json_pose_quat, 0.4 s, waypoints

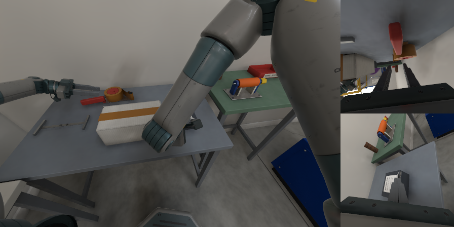R 512 -22 103, 76 -31 -57, -63 -17 -75, 0. L 687 502 95, 40 -85 -34, 90 43 0, 42. Base. Camera 136 13 504, 71 8 -70, 11 -99 0
{"right": {"position": [0.512, -0.022, 0.103], "rotation": [0.173, -0.633, 0.618, -0.431], "gripper": 0.000}, "left": {"position": [0.687, 0.502, 0.095], "rotation": [0.487, 0.439, 0.690, -0.307], "gripper": 0.042}, "base": [0.000, 0.000, 0.000]}

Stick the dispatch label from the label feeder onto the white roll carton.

{"right": {"position": [0.511, -0.023, 0.137], "rotation": [0.168, -0.639, 0.618, -0.426]}, "left": {"position": [0.602, 0.439, 0.142], "rotation": [0.344, 0.520, 0.750, -0.222], "gripper": 0.034}}
